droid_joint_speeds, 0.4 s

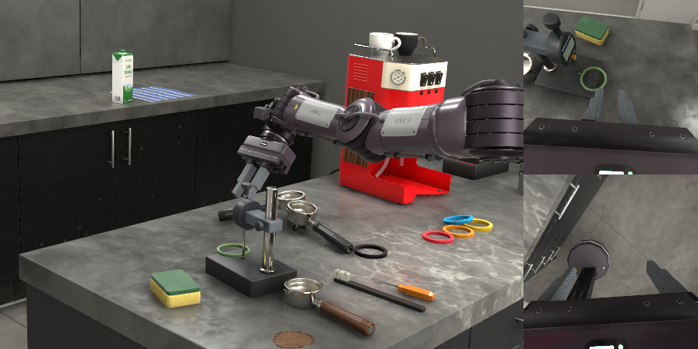R joints -12 146 23 102 -76 53 128, 443 -319 362, 0 0 -100, 0 -100 0, 110. L joints 70 30 -23 20 -27 -108 137, 561 577 135, -49 47 -73, 70 72 -1, 22. Torso joints 829. Camera -1127 621 637, 96 -4 -26, -3 -100 5

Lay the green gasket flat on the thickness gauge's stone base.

[0.00, 0.00, 0.00, 0.00, 0.00, 0.00, 0.00, 0.00, -0.03, 0.01, 0.04, 0.04, -0.03, -0.03, 0.03, 0.80, 0.000]
